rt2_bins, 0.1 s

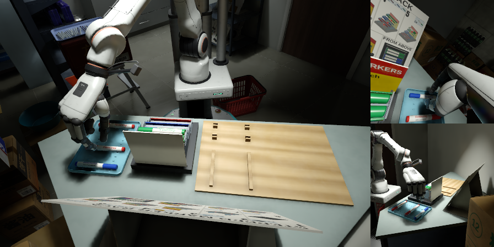R 652 -326 99, 8 -4 -100, 81 -58 9, 5, tips 21 47 177, 22 86 178, 9 62 105, -14 57 94, -30 55 85. Base. Camera 1128 -48 593, -73 -2 -69, 4 100 -7

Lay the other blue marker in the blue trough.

0 132 125 126 127 128 142 246 128 128 128 128 128 128 128 128 128 128 128 128 128 128 128 128 128 128
